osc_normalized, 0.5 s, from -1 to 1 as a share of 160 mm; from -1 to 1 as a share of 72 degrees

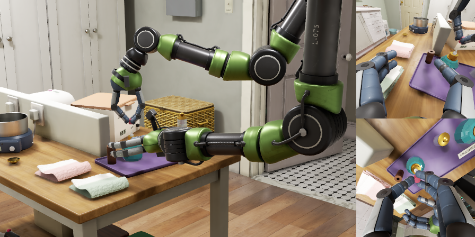R 648 -92 132, -4 -2 -100, -88 -48 5, 1, tips 0 -10 145, 12 8 146, -12 9 147. L 599 36 94, 96 -16 -24, -17 -99 0, 77, tips 0 48 145, 12 -46 147, -12 -47 146. Base. Camera -58 1262 532, 37 -89 -26, -93 -37 -1

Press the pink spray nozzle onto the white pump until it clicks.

[0.003, -0.007, -0.081, -0.012, 0.054, 0.000, 1.00, 0.000, 0.000, 0.000, 0.000, 0.000, 0.000, 0.000, 0.000, 0.000, 0.000, 0.000, 0.000, 0.000, 0.000, 0.000, -0.24, 0.000, 0.000, 0.000, 0.000, 0.000, 0.000, 0.000, 0.000, 0.000, 0.000, 0.000, 0.000]
